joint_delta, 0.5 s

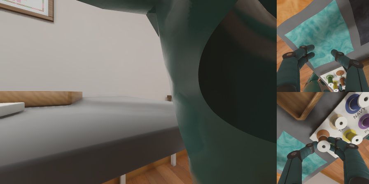R joints 155 -2 -81 32 -68 100 39, 470 236 87, 0 0 -100, -87 -49 0, 23, tips 0 -20 145, 12 20 146, -12 20 146. L joints 130 92 -68 74 -81 113 -36, 549 456 121, 1 -1 -100, 63 -77 1, 43, tips 0 31 145, 12 -30 146, -12 -30 147. Torso joints 240. Base. Head -43 0. Camera 150 -61 38, 74 -68 0, -68 -74 0

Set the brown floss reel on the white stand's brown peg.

R487509496530496485514485t500510497i500493498m500491497 L500500500500500500500501t500500500i500500500m500500500 B500500500
